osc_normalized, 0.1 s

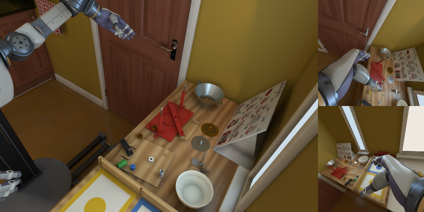R 542 -102 1227, -6 78 -62, 99 12 5, 96, tips 15 -12 123, 21 106 124, 4 106 125, -13 107 122, -28 104 102. L 409 509 1292, 80 10 -59, 34 -89 31, 96, tips 15 12 123, 21 -106 124, 4 -106 125, -13 -107 122, -28 -104 102. Base. Camera 963 -119 1686, -37 63 -69, 82 56 8

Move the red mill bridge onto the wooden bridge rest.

[0.000, 0.000, 0.000, 0.000, 0.000, 0.000, -1.00, 0.000, 0.000, 0.000, 0.000, 0.000, 0.000, 0.000, 0.000, 0.000, 0.000, 0.000, 0.000, 0.000, 0.000, 0.000, 0.000, 0.000, 0.000, 0.000, 0.000, 0.000, -1.00, 0.000, 0.000, 0.000, 0.000, 0.000, 0.000, 0.000, 0.000, 0.000, 0.000, 0.000, 0.000, 0.000, 0.000, 0.000, 0.000, 0.106, -0.022]
